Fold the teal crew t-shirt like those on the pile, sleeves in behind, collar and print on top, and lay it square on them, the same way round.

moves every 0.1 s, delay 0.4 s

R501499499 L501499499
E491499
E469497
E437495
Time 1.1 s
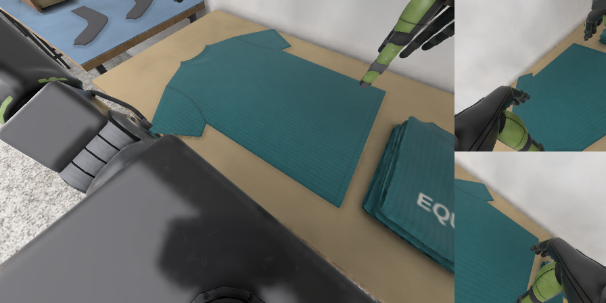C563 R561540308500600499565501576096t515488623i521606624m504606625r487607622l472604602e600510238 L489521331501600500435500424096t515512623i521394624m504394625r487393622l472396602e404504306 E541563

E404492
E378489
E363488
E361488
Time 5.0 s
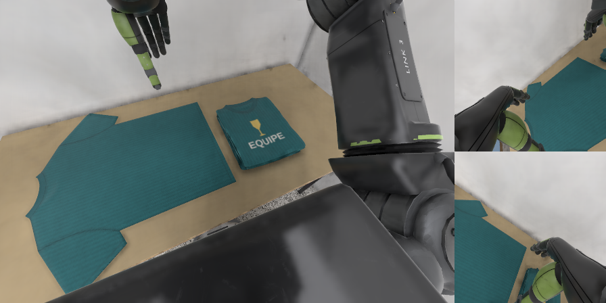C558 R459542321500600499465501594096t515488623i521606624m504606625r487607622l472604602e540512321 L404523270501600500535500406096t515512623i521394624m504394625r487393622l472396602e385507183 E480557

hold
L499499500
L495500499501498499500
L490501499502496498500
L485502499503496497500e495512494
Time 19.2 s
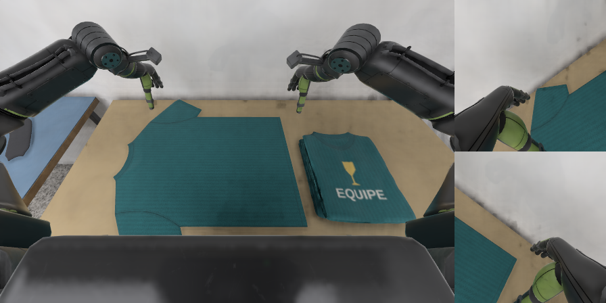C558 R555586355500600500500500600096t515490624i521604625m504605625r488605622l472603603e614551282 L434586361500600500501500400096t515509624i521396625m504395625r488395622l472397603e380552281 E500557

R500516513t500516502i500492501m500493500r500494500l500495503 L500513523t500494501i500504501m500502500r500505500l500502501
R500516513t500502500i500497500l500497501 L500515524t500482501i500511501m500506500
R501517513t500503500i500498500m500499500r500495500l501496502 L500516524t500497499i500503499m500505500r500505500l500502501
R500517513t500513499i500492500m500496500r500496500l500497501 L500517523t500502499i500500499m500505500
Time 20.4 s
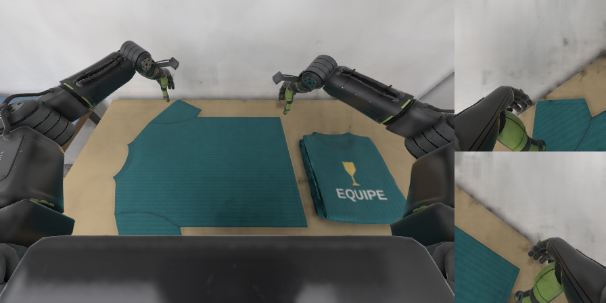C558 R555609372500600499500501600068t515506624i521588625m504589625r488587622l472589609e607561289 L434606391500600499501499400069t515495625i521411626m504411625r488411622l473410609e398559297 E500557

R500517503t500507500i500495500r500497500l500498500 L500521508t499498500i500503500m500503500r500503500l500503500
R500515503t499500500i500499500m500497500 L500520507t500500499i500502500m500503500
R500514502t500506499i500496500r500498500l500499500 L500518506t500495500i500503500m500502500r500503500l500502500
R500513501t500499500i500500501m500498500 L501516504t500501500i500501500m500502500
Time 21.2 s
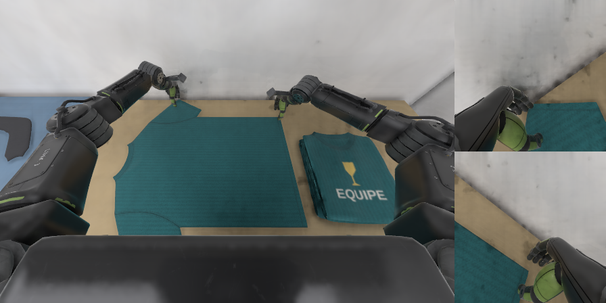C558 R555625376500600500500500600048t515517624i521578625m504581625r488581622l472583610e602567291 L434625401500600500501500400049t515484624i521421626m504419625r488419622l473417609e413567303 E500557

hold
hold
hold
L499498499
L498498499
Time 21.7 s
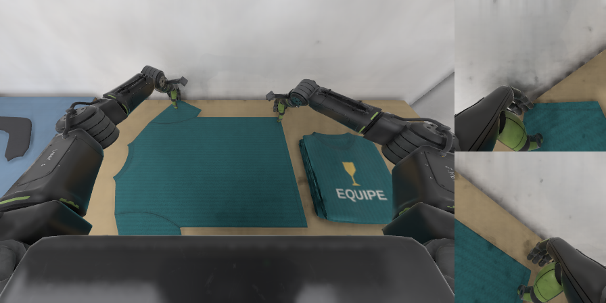C558 R555628377500600500500500600050t515515625i521579625m504580625r488580622l472582610e602568291 L434628402500600500501500400049t515485624i521421626m504420625r488420622l473418609e416569303 E500557

hold
L500499498
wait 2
R498500497 L500500500
R497502496 L500502501
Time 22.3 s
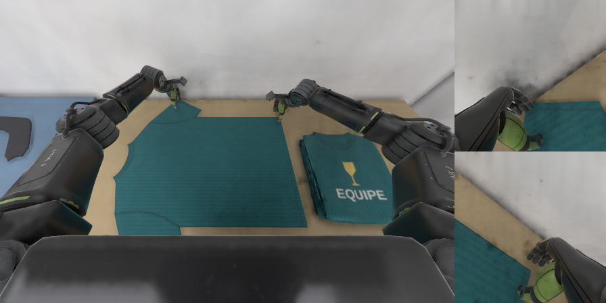C558 R555628377500600500500500600050t515515625i521579625m504580625r488580622l472582610e602568291 L433628402500600500501500400049t515485624i521421626m504420625r488420622l473418609e416569303 E500557

R498504496 L500503502500501500500
R498505497 L500504502
R498505498 L500505500
R499505498 L500505499
R500505498 L500504499
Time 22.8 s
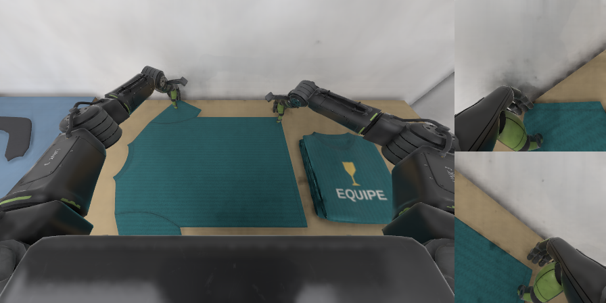C558 R554629376500600500500500600050t515515625i521579625m504580625r488580622l472582610e602569291 L433629403500600500501500400049t515485624i521421626m504420625r488420622l473418609e417569304 E500557

R500504499 L500503498
hold
hold
hold
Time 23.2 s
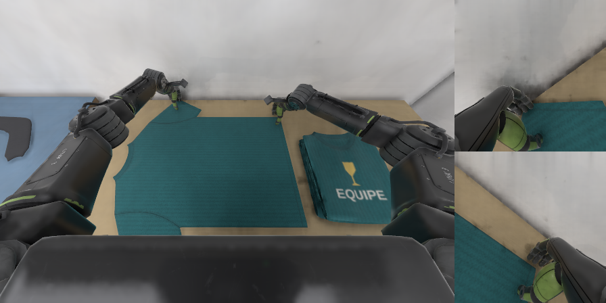C558 R554631375500600500500500600050t515515625i521579625m504580625r488580622l472582610e601570290 L434631404500600500500500400049t515485624i521421626m504420625r488420622l473418609e421570305 E500557

L500500498
hold
R499500499 L500501497
R499502499 L500502497
hold
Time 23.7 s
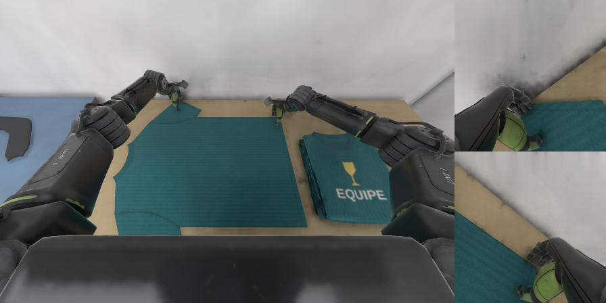C558 R554632375500600500500500600050t515515625i521579625m504580625r488580622l472582610e601571290 L433632404500600500500500400049t515485624i521421626m504420625r488420622l473418609e421571305 E500557

L500502498i500499500
Lt500501500
hold
Li501499500
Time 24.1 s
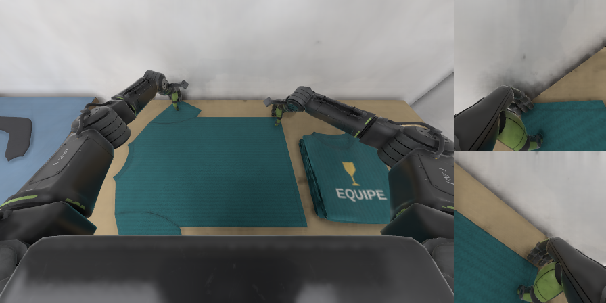C558 R554633375500600500500500600050t515515625i521579625m504580625r488580622l472582610e601571291 L433632404500600501500501400049t515485624i521421625m504420625r488420622l473418609e421571305 E500557

L499502497
R500500500 L499503497
R500501499 L500505497m499500500
R499501499
Li500498500
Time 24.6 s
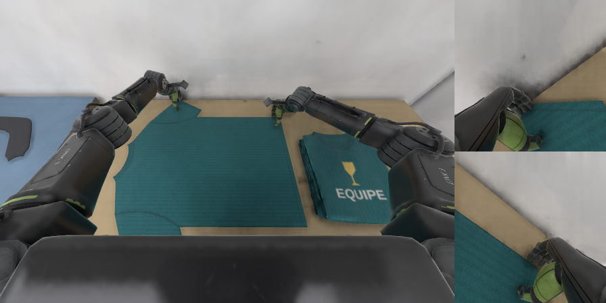C558 R554633376500600500500500600050t515515625i521579625m504580625r488580622l472582610e601571291 L433632404500600501500501400050t515486624i521421625m504421625r488420622l473418609e422571305 E500557

hold
hold
hold
R500501499 Lt501500500
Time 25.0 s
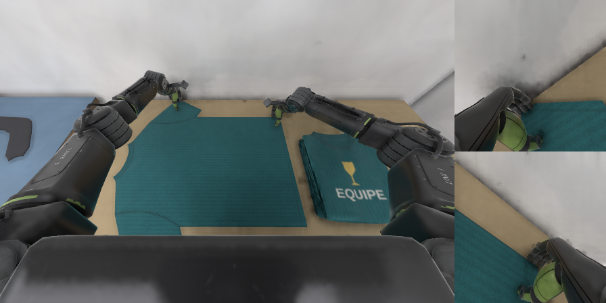C558 R553634376500600500500500600050t515515625i521579625m504580625r488580622l472582610e600572291 L433632405500600501500501400050t515486624i521421625m504421625r488420622l473418609e422571306 E500557

R500502499 Lm501499501
Li500498501
hold
R499499500
hold
Li500501500m500502501
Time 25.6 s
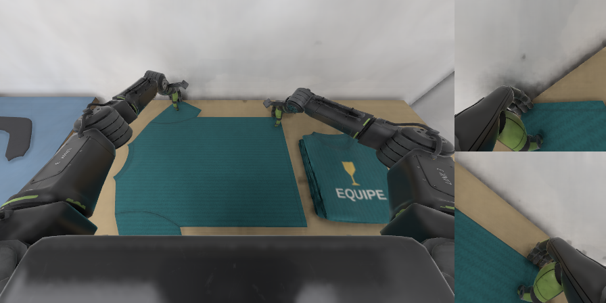C558 R554635376500600500500500600050t515515625i521579625m504580625r488580622l472582610e600572291 L433632405500600501500501400050t515486624i521421625m504421625r488420622l473418609e422571306 E500557

Lt500496500m500501501r500504500l499505500
Lt500492499i500504499m500502500
Lt500492499i500504499r500504500l500504500
Lt500495499m500503500r500503500l500502500
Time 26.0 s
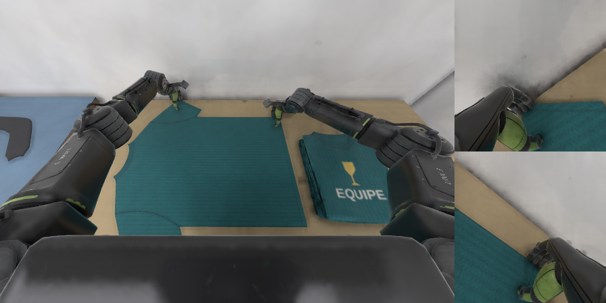C558 R554635376500600500500500600050t515514625i521579625m504580625r488580622l472582610e600572291 L433632405500600502500502400052t516486624i521419626m504419625r488420622l473418609e422571306 E500557

Lt500499500l500502500
Lr500502500
Lt500501501
Rt500499499 Ll500501500
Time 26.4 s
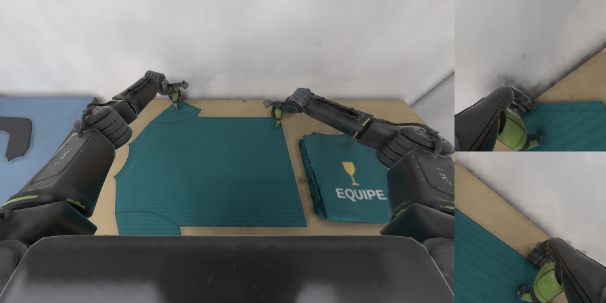C558 R554635376500600500500500600050t515514625i521579625m504580625r488580622l472582610e600572291 L433632405500600502500502400043t516479624i521423625m504419624r488424622l472423609e422571306 E500557

Lt500502500r500501500
Lm500503501l500501500
Rt500500501
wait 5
Rt500500499
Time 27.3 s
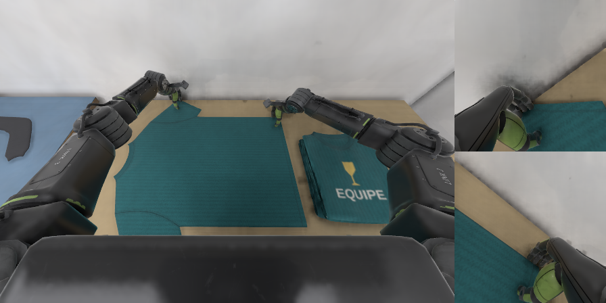C558 R554635376500600500500500600050t515514625i521579625m504580625r488580622l472582610e600572291 L433632405500600502500502400044t515480624i521423625m504419624r488427622l472425609e422571305 E500557

hold
hold
Li500500501
hold
Lt500501501
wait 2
R499501499 L499505495r500501500l500501500
R499502499 L499504495m500504501
Rt500500501
L499504495
hold
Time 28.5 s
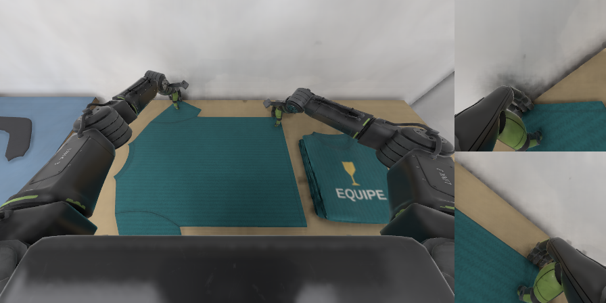C558 R554635376500600500500500600050t515514624i521579625m504580625r488580622l472582610e600572291 L433632405500600502500502400044t515481625i521424626m504419624r488427622l472425609e422571305 E500557

Ll500501500
Rt501501500r500495500l500496500 Lt500498499i500502499m500504500
R500502498t501507499i500496499m500498499r500494500l500493500 L499504495t500493499i500504499m500505500
Rt501515498i500492499m500496499 L499503494t500488498i500507499m500507500
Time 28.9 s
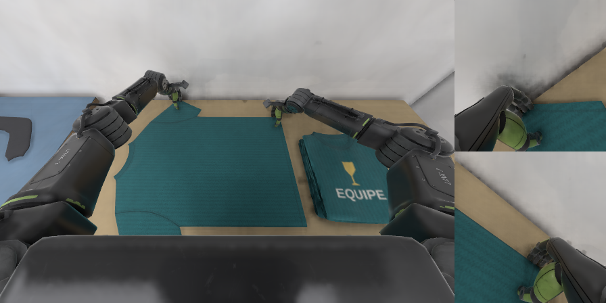C558 R553635376500600500500500600050t515514625i521579625m504580625r488580622l472582610e600572291 L434632405500600502500502400044t515481625i521423626m504420625r488428622l472426609e422571306 E500557

R500502497t502525495i500487498m500493499r500497500 Lt501481495i500510498m500508499r500501500
R500502497t503530492i500485498m500491499r500497500l501497500 L500502496t502477493i500513497m501509498r500502500l500502500
Rt502520494i500488498m500491499r500494500l501495500 L500502495t501485496m501508499r500504500l500504500
R500500497t500505499i500495499r500493500l500493500 Lt500495500i500505500r500505500l500504500
R500500496t499495503i500499500m500496500r500492500l500493500 L500500495t499504502i500501501m500505500r500505500l500505500
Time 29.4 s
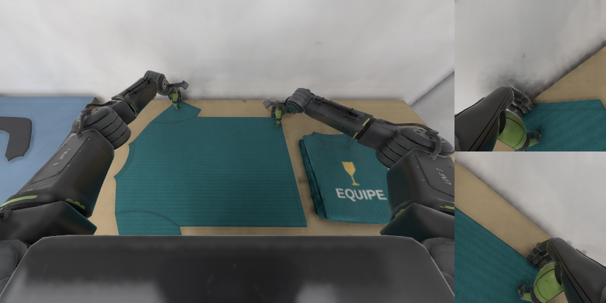C558 R553635376500600500500500600043t515519624i521575625m504578625r488575622l472576610e600572291 L433632404500600501500501400035t516475624i521427625m504423625r488428622l472427609e421571305 E500557

R500500496t499493504i500500501m500498501l500495500 L500501495t499507503i500499501r500504500l500504500
Rt499492503i500502501m500500501r500499500l500499500 L500501495t499507503i500499501m500503500r500504500l500504500
R500500497t499489503i500504501m500502501r500503500l500502500 L500501495t499506503i500498501m500502501
R500500497t499487503i500505501m500503501r500505500l500504499 Lt500506502r500501500l500501500
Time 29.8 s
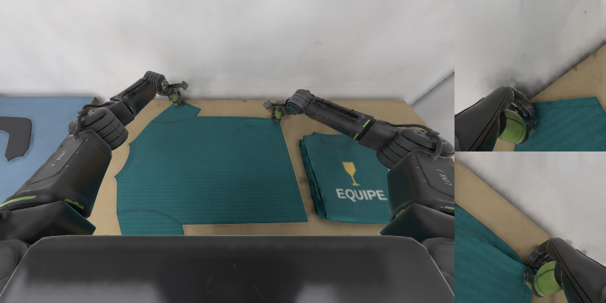C558 R554635374500600500500500600006t517543618i521562623m504567624r488569622l473571610e601572290 L433633403500600501500501400005t517455619i521439623m504430624r488432622l472430609e420571304 E500557

R500500497t499489503i500502501m500500501r500502500l500502499 L500501495t500509502i500498501m500503501r500497500l500497500
R500501497t499490503 Li500498501m500504500l500497500
R501502496t499496502i500498501m500497500r500497500l500498500 L500502495t500503501i500498501m500501500r500501500l500501500
R501502496t500506499i500497499m500498499r500494500l500495500 Lt500494499i500502500m500502499l500503500
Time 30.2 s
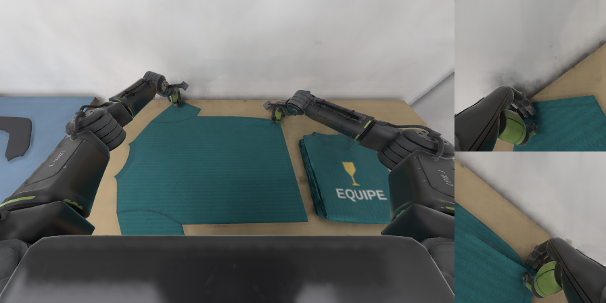C558 R554635374500600500500500600014t516537621i521564624m504567625r488566622l472567610e602572290 L434632403500600501500501400013t515463622i521437624m504432625r488437622l472435609e418571304 E500557

R501502496t501516496i500492498m500495498l500494500 L500503495t501486496i500506498m500505498
R501502496t502522493i500489497m500494498r500496500 L500503495t502478492i500511496m500508497r500502500
Rt502521492i499490497m500494498 L499502495t503475489i499514495m500510497l500501500
R499500498t502516493i499490497m500494499r500497500l500498500 Lt503478489i499513495m500510497
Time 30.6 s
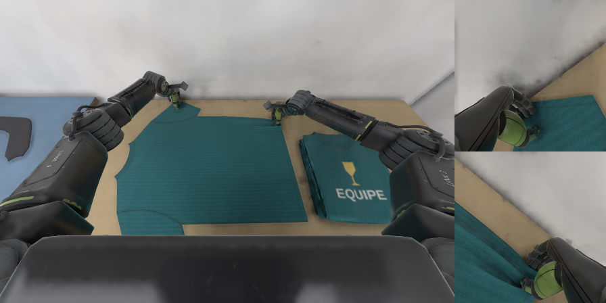C558 R553635373500600500500500600022t515529624i521566625m504567626r488567622l472569609e602572289 L434632402500600501500501400022t515470624i521435625m504431626r488435622l472433609e417571303 E500557

R499500497m500495499r500497500l500497500 L500500496t502484491i499512496m500508498r500501500l500502500
R500500496m500495499r500497500 L500500496t503485492i500514495m500505499r500502500l500503500
Rt502516492i500488496m500495498r500497500l500497500 Lt503489495i500513496r500503500l500503500
R500501497i500487496m500495498 L500501496t500517508i500500502m500499503
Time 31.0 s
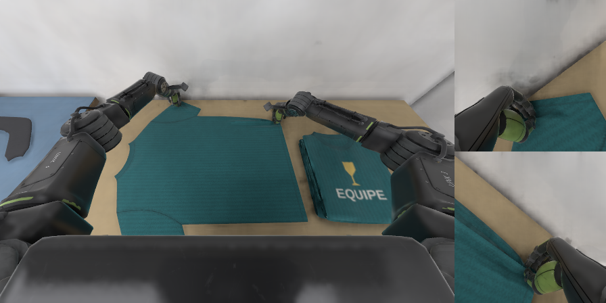C558 R554635372500600500500500600000t516545620i521560624m504561623r488562622l472563609e603572289 L433633401500600500500500400000t517450618i521443623m504436623r488438622l473436609e416572303 E500557

R500501497t503520490i500485495m500493498 Lt499516508m500500503r500503500l500503500
R500501497t504523487i499483493m500492497r500499500l500499500 L500501496i500503501m500501502l500502500
R500501497t504525486i499482493m501492497r500499500l500498500 L500502496t501494498i500505498m500501499r500504500l500504500
R500501496t504527485i499481493m501491497r500498500 L500503496t503474489i499514494m500506497r500504500l500504500
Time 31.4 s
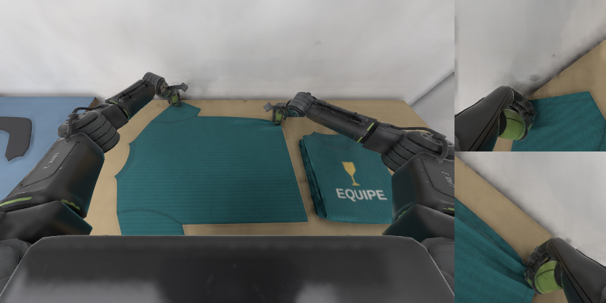C558 R554635371500600500500500600000t516545620i520560624m504559624r488558622l472560609e603572288 L433633401500600500500500400000t516446617i521442624m504443622r488440622l473439609e415572303 E500557

Ri499481492 L500502495t505463479i499521490m501509495r500504500
R500501497t504528484i498480492m500490496r500498500l501498500 L500501496
Ri498479491r500498500 Lt506475484l500501500
Rt504528483 Lm500507497
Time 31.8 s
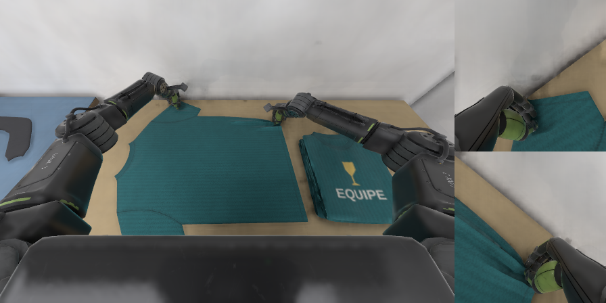C558 R554635371500600500500500600000t516546621i521559624m504557624r488556622l472558609e603572288 L433632400500600501500501400002t515459624i521442626m504443625r488444622l473442609e414572302 E500557

Rm501490496l500499500 Lt502507505i504504500m500501502r500505500l500505500
Rt503528483r500499500 Lm500501502
Ri494481492 Lt502504503i503505500m500503501l500505500
Rm501490495l500499500 Li501507499m500505500l500502500
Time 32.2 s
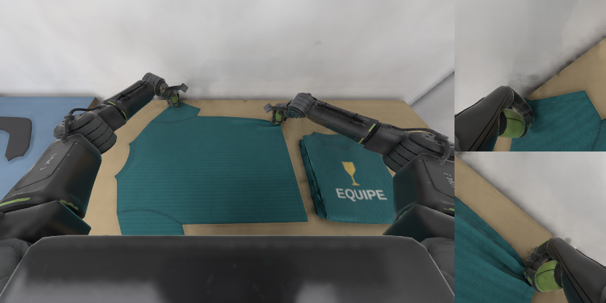C558 R554635370500600500500500600000t517546621i522559625m504557624r488554622l473556609e604572288 L434632400500600500500500400000t513448620i517442625m504446623r488448622l473445609e413572302 E500557

Rt504528483i495480491 Lt500500501i500508499m500505500
Ri497479491m501489495r500499500 Li500508499m500506500
Rt505528483 Li500509498
Lt501489496i500510497m501504498
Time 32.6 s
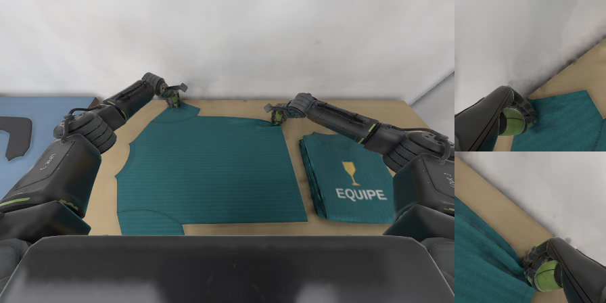C558 R554635370500600500500500600000t517547621i525557625m504556625r488553622l473555609e604572288 L433632400500600501500501400000t515453624i521442626m504447625r488452622l472450609e413572302 E500557

Lt503473488i498517493m501508495
Rt505529483l500499500 Lt505460478i497523489m502511493
Lt506460476i497525487m501512493
hold
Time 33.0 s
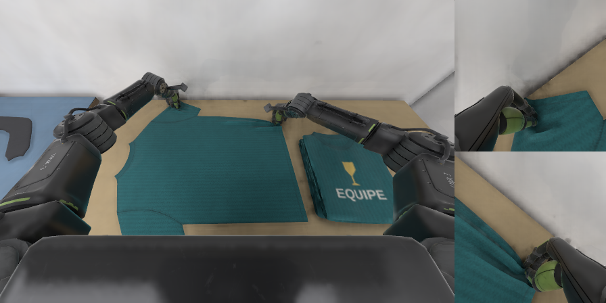C558 R553635370500600500500500600000t516547621i522558625m504556625r488552622l472554609e604572288 L433632400500600501500501400000t515455625i521446627m503451626r488453622l472451609e413572302 E500557

Ri497478490 Lt507465479
Lt506465478i496525488m500512493
hold
Rr500499500
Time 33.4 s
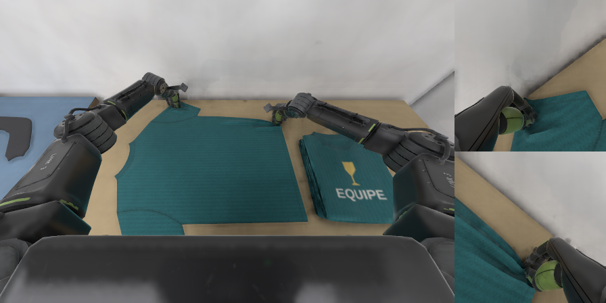C558 R553635370500600500500500600000t516548621i522558625m504557625r488552622l472553609e604572288 L433632400500600501500501400000t513448623i522447626m502452625r488453622l472451609e413572302 E500557

Ri494480491
hold
hold
Ri503477490
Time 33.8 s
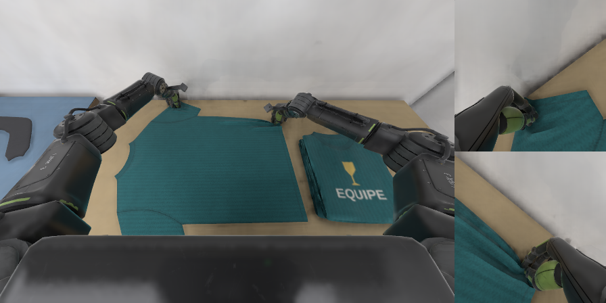C558 R554635371500600500500500600000t516548621i526556625m504557625r488552622l472553609e604572288 L433632400500600501500501400000t514448623i522447626m504452625r488453622l472451609e413572302 E500557

Ri503477490
hold
Rt506527483
Rm501487494
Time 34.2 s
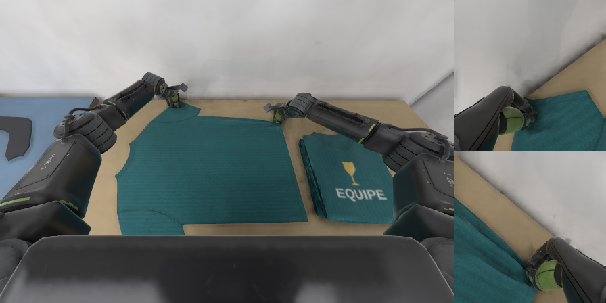C558 R553635371500600500500500600000t514549621i518559626m503557626r488551622l472553609e604572288 L433632400500600501500501400000t514447623i522447626m504452625r488453622l472451609e413572302 E500557

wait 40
L500499498499501500500t506467480i497524489m501511494
L501495498499503500500t505478488i497518492m501507496r499498500l500498500
L501492499500504500500t502502498i499504497m500495499r499492500l499493500
L501489500501504500500t499511501i498502498m499495500r500494500l500494500
L501490500500503500500t500517502i497489501m500489501r500488500l500489500
L501493500500503500500t500515503i498497500m500493501r500495500l500495500
